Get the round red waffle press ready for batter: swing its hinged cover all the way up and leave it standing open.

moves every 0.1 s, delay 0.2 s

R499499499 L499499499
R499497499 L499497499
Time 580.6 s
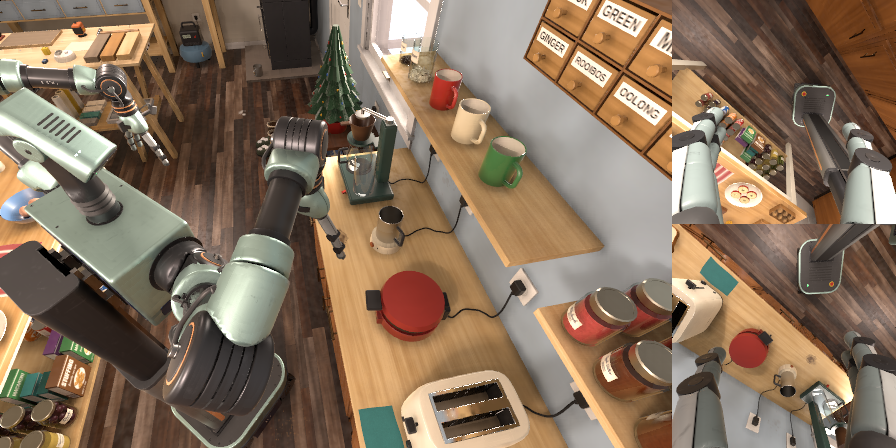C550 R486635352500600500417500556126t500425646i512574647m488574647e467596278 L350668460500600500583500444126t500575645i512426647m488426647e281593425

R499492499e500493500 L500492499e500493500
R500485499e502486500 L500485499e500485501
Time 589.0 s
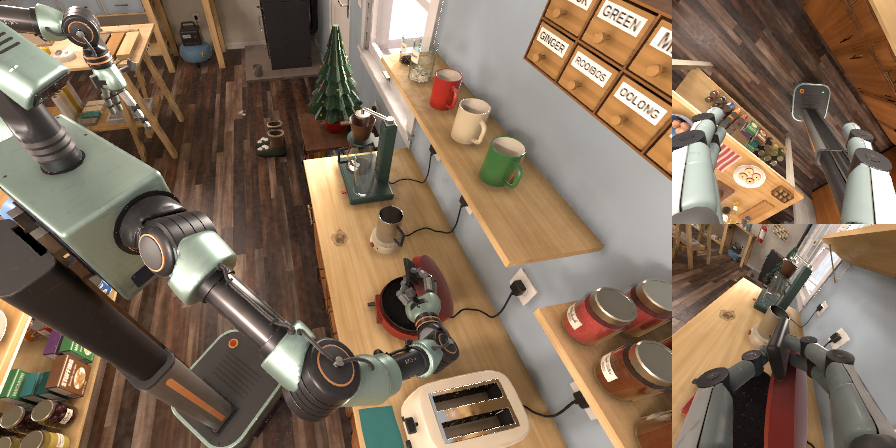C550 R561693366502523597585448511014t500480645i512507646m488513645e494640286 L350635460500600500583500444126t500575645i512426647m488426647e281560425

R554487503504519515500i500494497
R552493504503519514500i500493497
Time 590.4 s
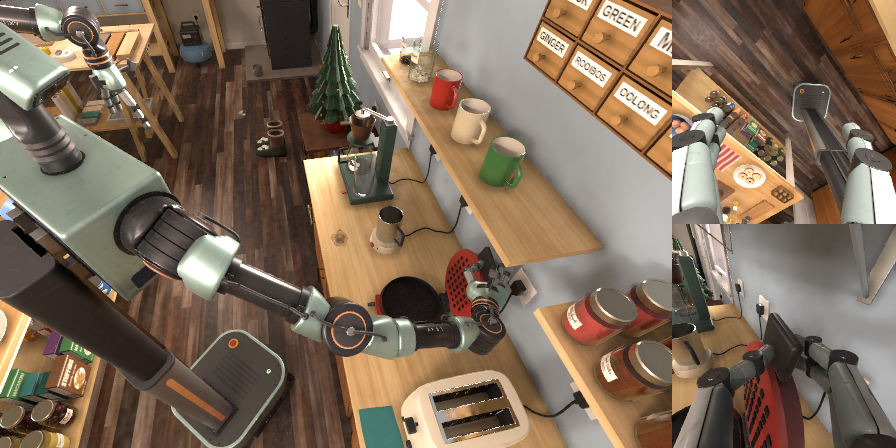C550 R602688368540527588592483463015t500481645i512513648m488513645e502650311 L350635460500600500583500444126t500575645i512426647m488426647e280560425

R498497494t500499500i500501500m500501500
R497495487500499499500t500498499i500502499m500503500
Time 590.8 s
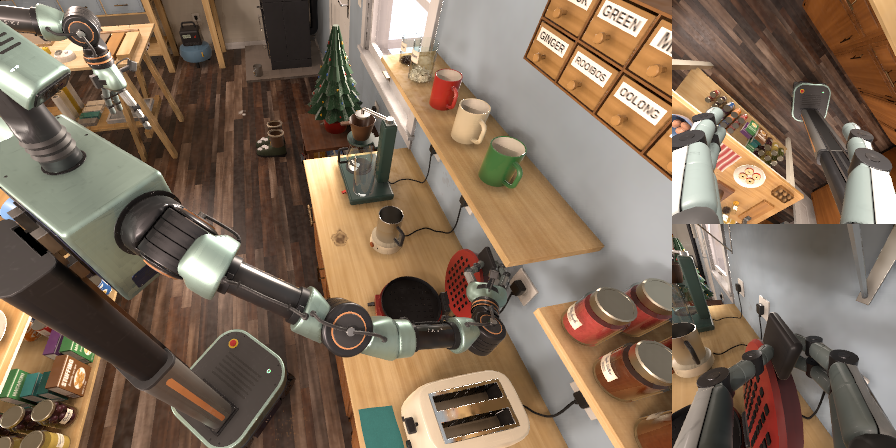C550 R601688366540527588592483464018t500480645i512515649m488513645e502649310 L350635460500600500583500444126t500575645i512426647m488426647e281560425

R478493463505495503500t500486501i500520498m500515501
R469493462507492504500t500484501i500523498m500519501
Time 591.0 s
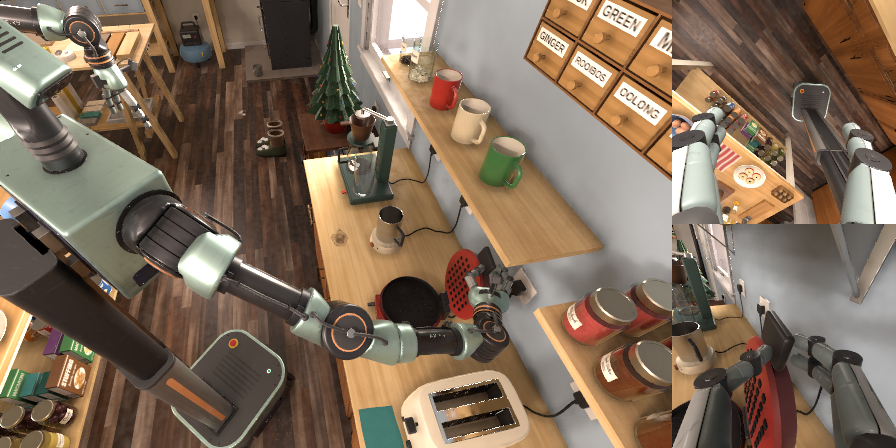C550 R599686358537525589593485466025t500476645i512519648m488518645e501648306 L351635460500600500583500444126t500575645i512426647m488426647e281560425

R460494464508489506500t500489500i500516499
R455496467510488507500i500506500
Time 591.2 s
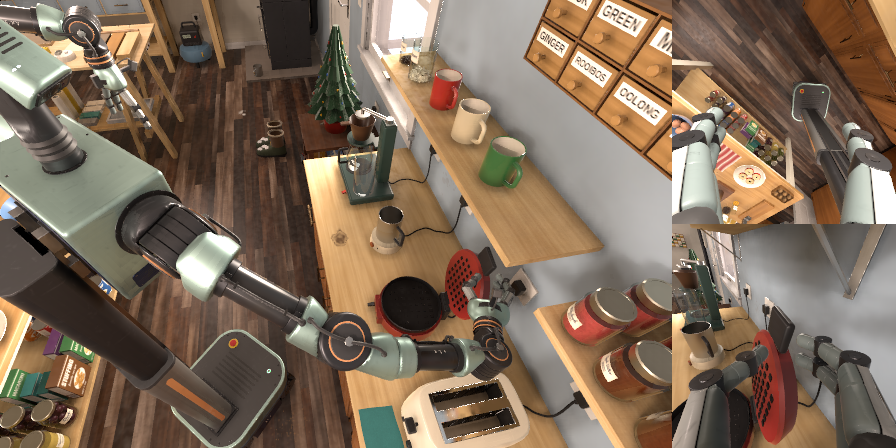C550 R594686352533523592594488469044t500468645i512531647m488527646e500646300 L350634460500600500583500444126t500575645i512426647m488426647e280560425

R456497474510488507500t500499500m500504500
R460498480509489505500i500499500
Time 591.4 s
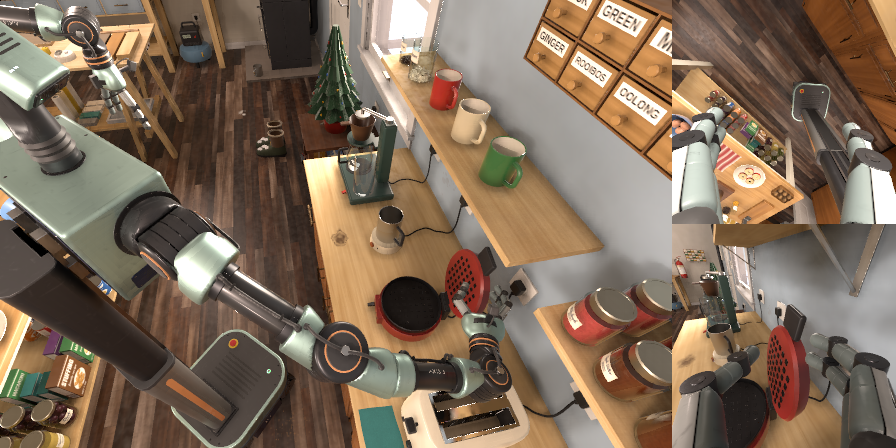C550 R586685345524518595597495476056t500463645i512537647m488534646e498644294 L350634460500600500583500444126t500575645i512426647m488426647e280560425

R475498489505493503500
hold
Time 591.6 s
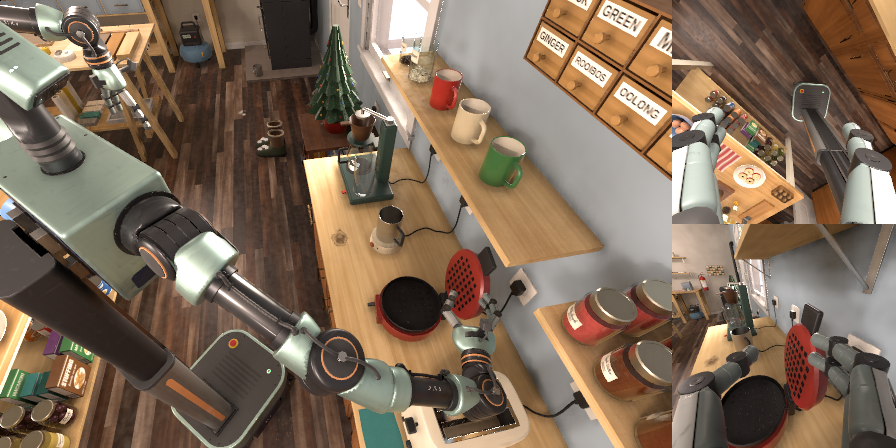C550 R577684341516513598599500484056t500463645i512537647m488535646e496644291 L350635460500600500583500444126t500575645i512426647m488426647e281560425

Ri500499500
R498499501
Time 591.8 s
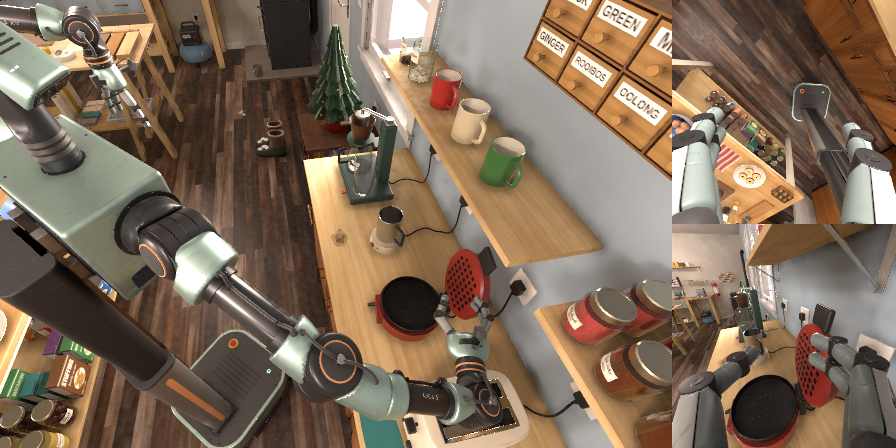C550 R575684340514512598599502486056t500463645i512537647m488535646e495643290 L350635460500600500583500444126t500575645i512426647m488426647e281560425

hold
hold
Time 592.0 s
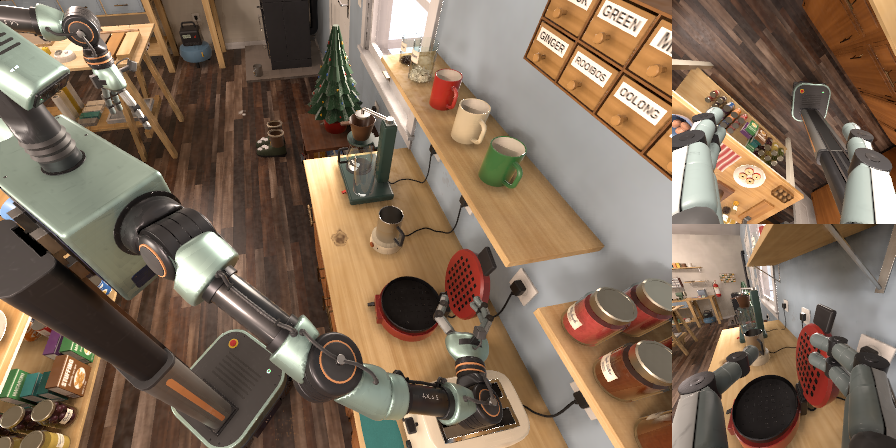C550 R575684340513512598599502486056t500463645i512536647m488535646e495644290 L350635460500600500583500444126t500575645i512426647m488426647e281560425

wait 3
R498499500
hold
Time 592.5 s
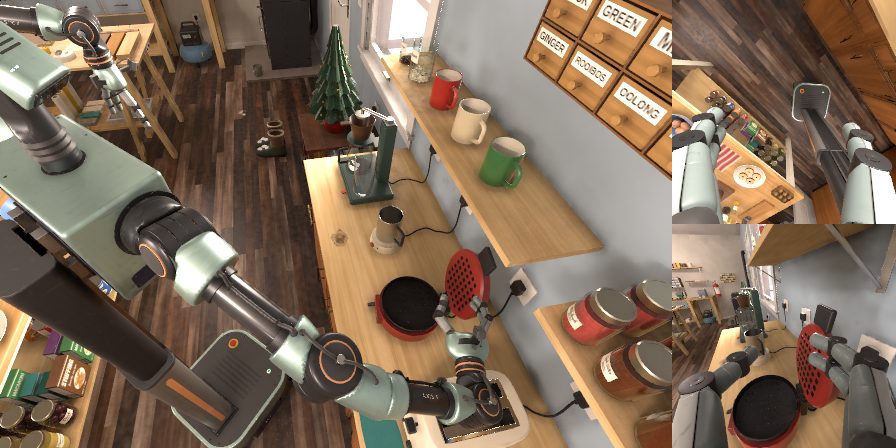C550 R575684340513512598599502486056t500463645i512536647m488535646e495644290 L350635460500600500583500444126t500575645i512426647m488426647e281560425

hold
hold
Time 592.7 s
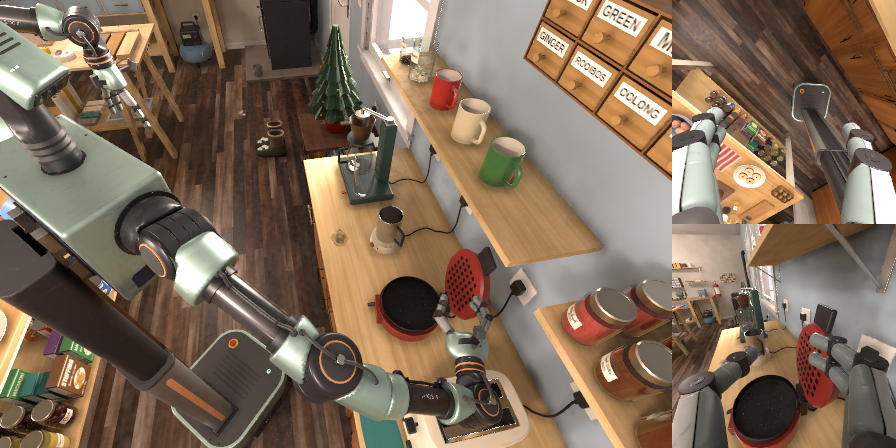C550 R575685340513512598599502486056t500463645i512536647m488535646e495643290 L350635460500600500583500444126t500575645i512426647m488426647e281560425

R498499499
hold
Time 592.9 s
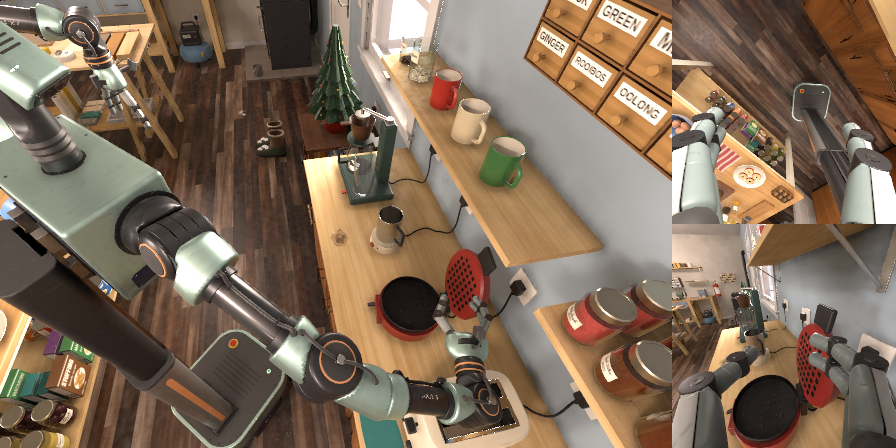C550 R575685340513512598599502486056t500463645i512536647m488535646e495643290 L350635460500600500583500444126t500575645i512426647m488426647e281560425

hold
hold
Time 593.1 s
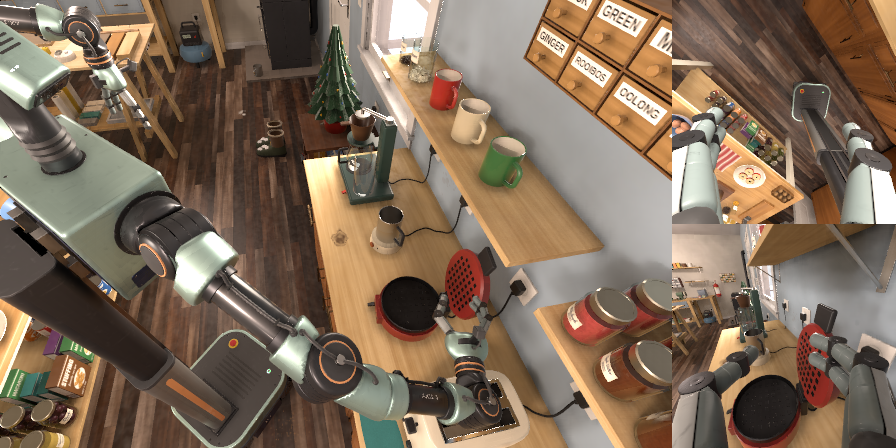C550 R575685340513512598599502486056t500463645i512536647m488535646e495643290 L350635460500600500583500444126t500575645i512426647m488426647e281560425

hold
hold
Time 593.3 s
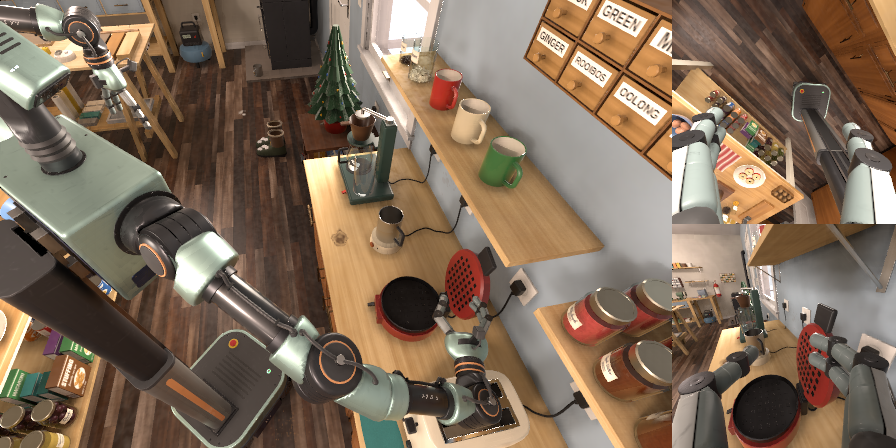C550 R575685340513512598599502486056t500463645i512536647m488535646e495643290 L350635460500600500583500444126t500575645i512426647m488426647e281560425

hold
hold
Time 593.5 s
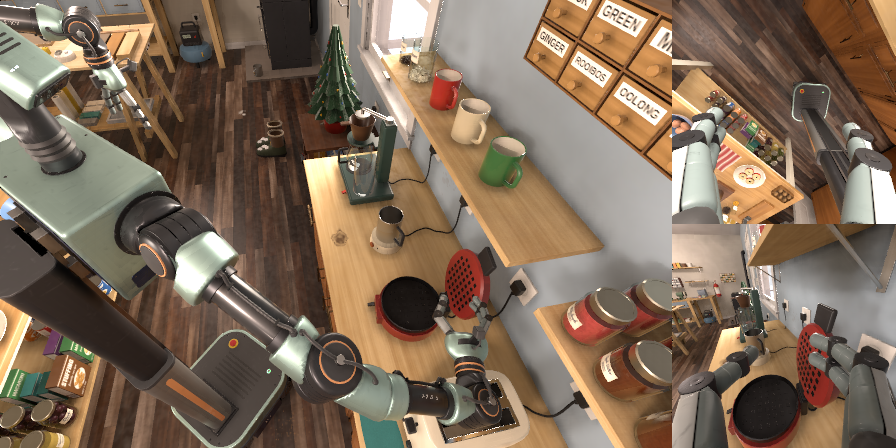C550 R575685340513512598599502486056t500463645i512536647m488535646e495643290 L350635460500600500583500444126t500575645i512426647m488426647e281560425

done
